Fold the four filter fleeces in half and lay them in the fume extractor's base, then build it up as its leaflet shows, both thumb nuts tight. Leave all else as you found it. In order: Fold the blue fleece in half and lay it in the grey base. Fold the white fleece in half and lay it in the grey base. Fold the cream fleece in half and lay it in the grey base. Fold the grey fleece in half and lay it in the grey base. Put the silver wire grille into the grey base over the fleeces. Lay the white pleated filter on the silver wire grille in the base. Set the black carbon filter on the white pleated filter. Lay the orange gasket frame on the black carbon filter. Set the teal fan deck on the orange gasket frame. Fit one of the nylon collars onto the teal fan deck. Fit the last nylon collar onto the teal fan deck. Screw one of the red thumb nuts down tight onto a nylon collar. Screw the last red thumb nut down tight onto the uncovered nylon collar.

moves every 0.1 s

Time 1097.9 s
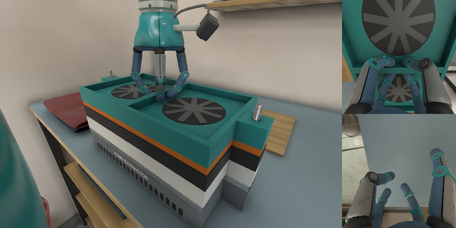C527 R579507260500600500599500510020t500480623i575500622m500514624r468500623e616467199 L496525321499600500508501400023t500519623i519500622m500482623r482500623e430460348 E547527

Lm500487500r488500500
Lt500506500i507500501m500491500r492500500
Lm500497500
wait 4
L499498500
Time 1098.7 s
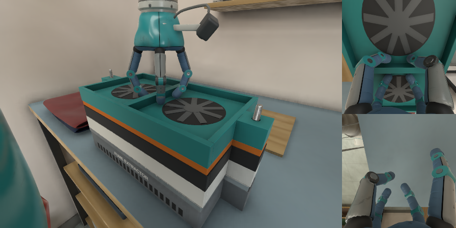C527 R579507260500600500599500510020t500480623i575500622m500514624r468500623e615467199 L496525321499600500508501400043t500528623i529500623m500472623r472500623e430460348 E547527

L499495500
L499492500
L500489501
L500487502
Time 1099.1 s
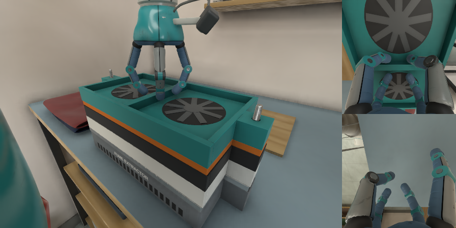C527 R579507260500600500599500510020t500480623i575500622m500514624r468500623e615467199 L496523321499600500508500400043t500528623i529500623m500472623r472500623e430459347 E547527

L500490502
hold
hold
hold
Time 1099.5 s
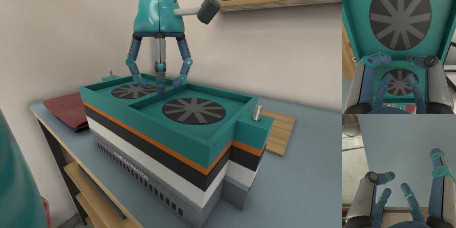C527 R579507260500600500599500510020t500480623i575500622m500514624r468500623e615467199 L496520322499600500508501400043t500528623i529500623m500472623r472500623e429458347 E547527

L500496510
L501493521
L501493530
L501494535
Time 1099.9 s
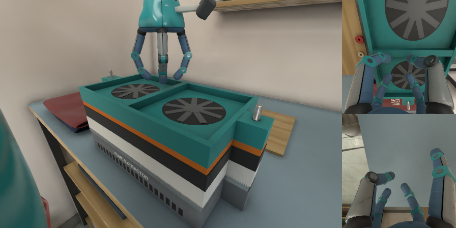C527 R579507260500600500599500510020t500480623i575500622m500514624r468500623e616467199 L497518332499600500508500400043t500528623i529500623m500472623r472500623e427457346 E547527

L502494537
L503495537501501500500
L503496537
L503499537
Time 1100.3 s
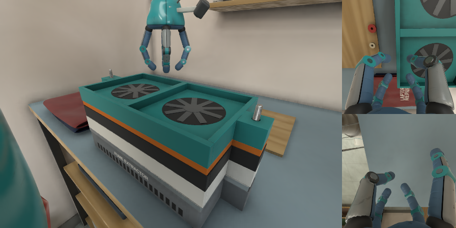C527 R579507260500600500599500510020t500480623i575500622m500514624r468500623e615467199 L498517346499600500507501400043t500528623i529500623m500472623r472500623e426458346 E547527

L503503537
L503506537
L504507538
L504508537e513505504
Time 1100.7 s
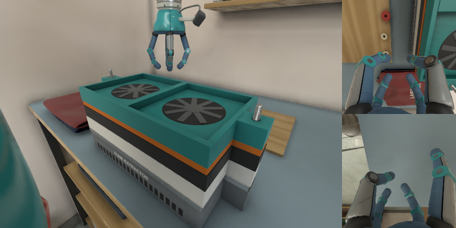C527 R579507260500600500599500510020t500480623i575500622m500514624r468500623e615467199 L500520365499600500507500400043t500528623i529500623m500472623r472500623e430461348 E547527

L504511534
L503514530500501499500
L501522523
L500529516
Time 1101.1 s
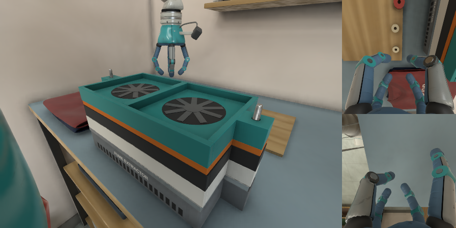C527 R579506260500600500599500510020t500480623i575500622m500514624r468500623e615467199 L501528377500600500507500400043t500528623i529500623m500472623r472500623e435465349 E547527

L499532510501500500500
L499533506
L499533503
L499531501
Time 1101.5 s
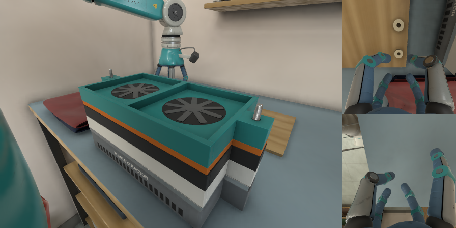C527 R579506260500600500599500510020t500480623i575500622m500514624r468500623e615467199 L501543379499600500507500400043t500528623i529500623m500472623r472500623e437471350 E547527

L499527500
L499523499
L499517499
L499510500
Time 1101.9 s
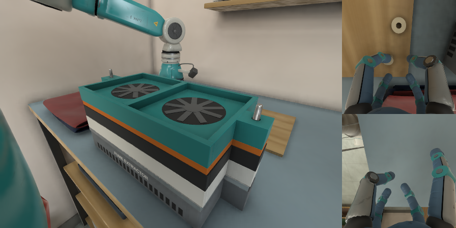C527 R579506260500600500599500510020t500480623i575500622m500514624r468500623e615467199 L501552380499600500507500400043t500528623i529500623m500472623r472500623e439476350 E547527

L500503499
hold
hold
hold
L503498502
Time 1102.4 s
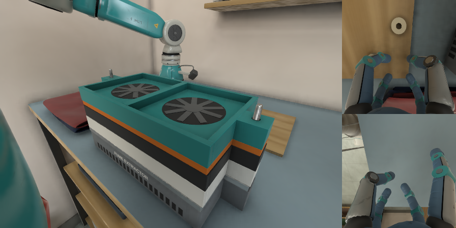C527 R579506260500600500599500510020t500480623i575500622m500514624r468500623e615467199 L501553379500600500507500400043t500528623i529500623m500472623r472500623e439477350 E547527

L506497505
L511497508
L514497510
L515498511
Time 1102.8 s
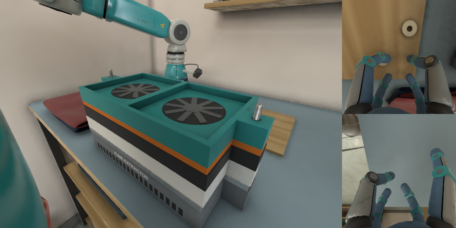C527 R579506260500600500599500510020t500480623i575500622m500514624r468500623e615467199 L505553382500600500507500400043t500528623i529500623m500472623r472500623e445479351 E547527

L515499511
L512500509
L508500506
L504499503
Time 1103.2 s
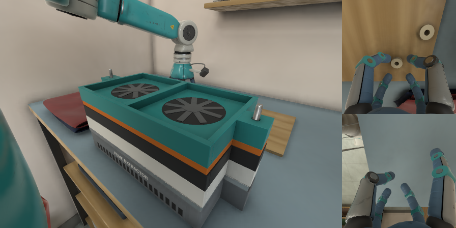C527 R579506260500600500599500510020t500480623i575500622m500514624r468500623e615467199 L511553387499600500507500400043t500528623i529500623m500472623r472500623e452481350 E547527

hold
hold
hold
L499500500
L499502500
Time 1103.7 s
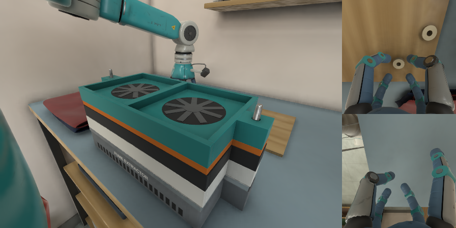C527 R579506260500600500599500510020t500480623i575500622m500514624r468500623e615467199 L512553387500600500507500400043t500528623i529500623m500472623r472500623e452481350 E547527

L500504500
L500504500
L500504500
L500504499
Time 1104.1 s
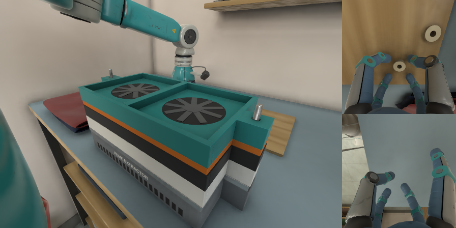C527 R579506260500600500599500510020t500480623i575500622m500514624r468500623e615467199 L512556387500600500507500400043t500528623i529500623m500472623r472500623e453482350 E547527

L499504499
L499502500
L499501500
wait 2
Lt500495500i495500500m500505500r505500500
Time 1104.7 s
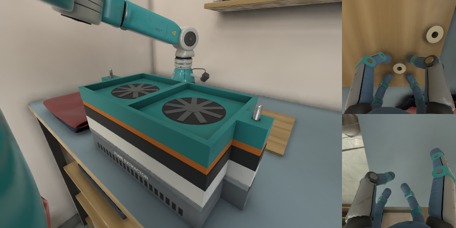C527 R579506260500600500599500510020t500480623i575500622m500514624r468500623e615467199 L512557387500600500507500400043t500528623i528500623m500472623r472500623e453483350 E547527

hold
Lt500495500i495500500m500505500
Lt500495500i494500500m500505500r505500500
Lt500495500i494500499m500505500r505500500
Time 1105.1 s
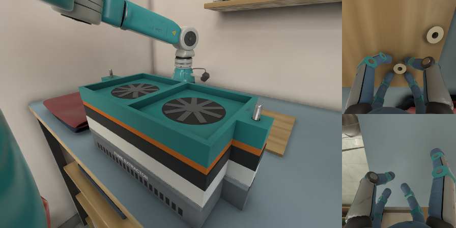C527 R579507260500600500599500510020t500480623i575500622m500514624r468500623e615467199 L512557388500600500507500400032t500522623i527500624m500477623r476500623e453483350 E547527

Lt500495500i493500499m500505500
Lt500495500i493500499m500505500r505500500
Lt500495500m500505500r505500500
Lt500495500i494500500m500505500r505500500
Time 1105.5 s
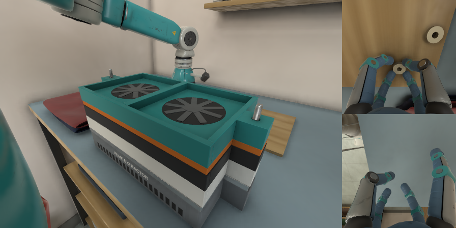C527 R579506260500600500599500510020t500480623i575500622m500514624r468500623e615467199 L512557388500600500507500400021t500516623i522500623m500482623r481500623e453483350 E547527

Lt500498500i494500500m500503500r505500500
Lt500500499i495500500m500501500r500500499
Li494500499r500500499
Li494500499m500500499
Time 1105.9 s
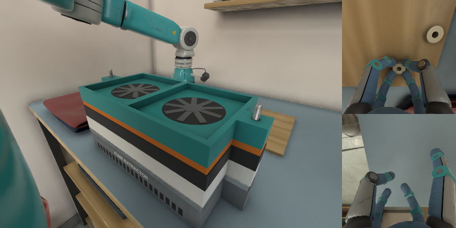C527 R579507260500600500599500510020t500480623i575500622m500514624r468500623e615467199 L512557388500600500507500400020t500517623i516500624m500483624r482500623e453483350 E547527

Lt500495498i496500498m500506498r507500498
Lt500491497i492500496m500511495r513500495
Lt500489495i488500493m500516493r517500493
Li487500493r515500493
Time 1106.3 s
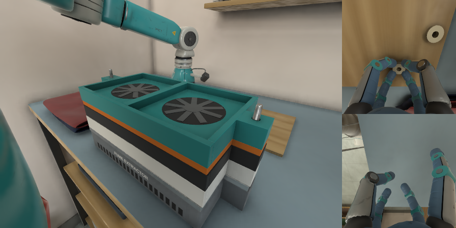C527 R579506260500600500599500510020t500480623i575500622m500514624r468500623e615467199 L512557388500600500507500400018t500515623i515500623m500483623r484500623e453483350 E547527

L499500499
Lt500491496i488500494
hold
hold
L499498499
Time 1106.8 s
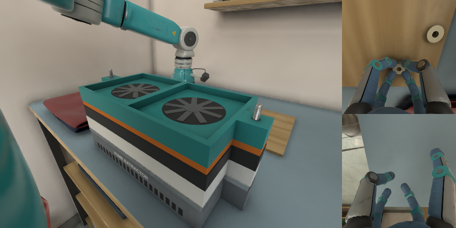C527 R579506260500600500599500510020t500480623i575500622m500514624r468500623e615467199 L512557388500600500507500400017t500515623i515500623m500484623r484500623e453483350 E547527

L499494499
L500488499
L500482499
L499476498
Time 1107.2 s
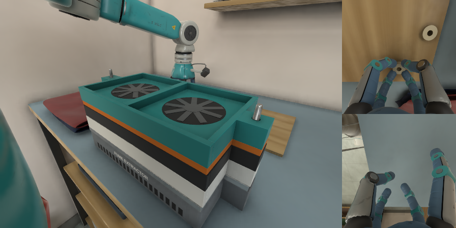C527 R579506260500600500599500510020t500480623i575500622m500514624r468500623e615467199 L512552387499600500507500400017t500515623i515500623m500484623r484500623e452481350 E547527

L497470498
L493466495e487480501
L490463492e482478500
L487463489e480477500
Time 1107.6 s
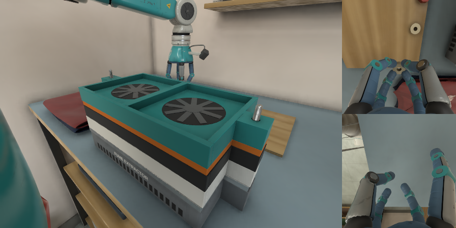C527 R579507260500600500599500510020t500480623i575500622m500514624r468500623e615467199 L509540385500600500507500400017t500515623i515500623m500484623r484500623e447473351 E547527

L485462488m499514493
L484463487
L483464487m499514493
L480469483m499514493
